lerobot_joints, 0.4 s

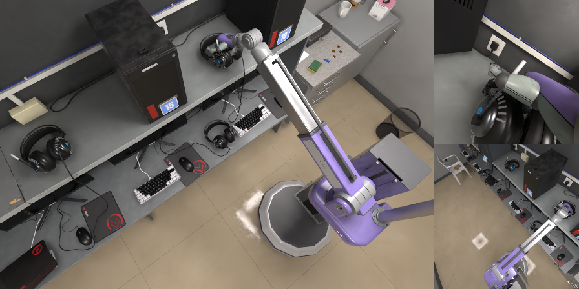R joints 88 114 327 10 -65 1, 139 -884 640, 18 -20 -96, 7 -97 21, 0, tips 80 71 75, 22 69 124, 5 47 116, -10 36 109, -31 54 103. Torso joints 709. Camera 665 -176 1603, -22 -31 -92, -81 59 0
{"j1.pos": 87.5, "j2.pos": 114.0, "j3.pos": 326.8, "j4.pos": 9.7, "j5.pos": -64.7, "j6.pos": 0.6, "grip.pos": 0, "thumb_x.pos": 79.8, "thumb_y.pos": 71.4, "thumb_z.pos": 75.2, "index_x.pos": 21.8, "index_y.pos": 68.8, "index_z.pos": 123.6, "middle_x.pos": 4.9, "middle_y.pos": 47.2, "middle_z.pos": 116.4, "ring_x.pos": -9.8, "ring_y.pos": 36.1, "ring_z.pos": 109.3, "little_x.pos": -30.9, "little_y.pos": 53.8, "little_z.pos": 103.0, "t1.pos": 709.2}

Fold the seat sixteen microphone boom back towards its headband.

{"j1.pos": 87.1, "j2.pos": 112.9, "j3.pos": 328.7, "j4.pos": 9.2, "j5.pos": -63.2, "j6.pos": 2.0, "grip.pos": 0, "thumb_x.pos": 72.2, "thumb_y.pos": 76.7, "thumb_z.pos": 76.7, "index_x.pos": 20.9, "index_y.pos": 59.8, "index_z.pos": 122.6, "middle_x.pos": 5.0, "middle_y.pos": 39.0, "middle_z.pos": 110.1, "ring_x.pos": -8.5, "ring_y.pos": 26.6, "ring_z.pos": 98.4, "little_x.pos": -26.5, "little_y.pos": 38.0, "little_z.pos": 94.7, "t1.pos": 708.9}
